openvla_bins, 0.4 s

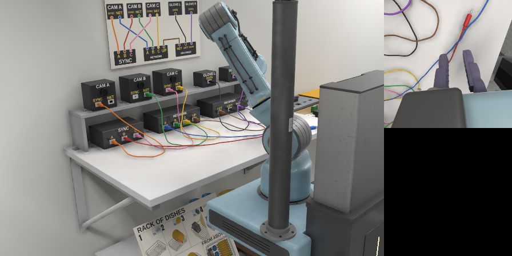R 281 -86 1604, 26 75 61, 84 14 -53, 22. Base. Camera 1401, -4 -95 -30

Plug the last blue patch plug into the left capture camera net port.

202 130 154 129 162 140 79 128 128 128
